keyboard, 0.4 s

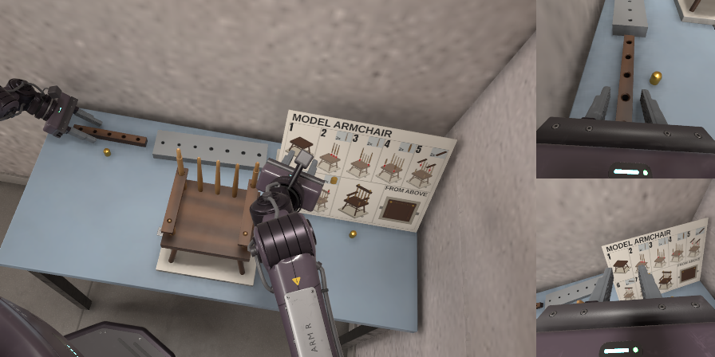R 151 800 433, 33 52 79, 92 0 -38, 38. L -372 1166 697, 81 58 -11, -14 0 -99, 46. Base. Camera 1191, 9 89 44, 99 -10 0

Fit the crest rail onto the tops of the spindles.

L> d1 f1 x46
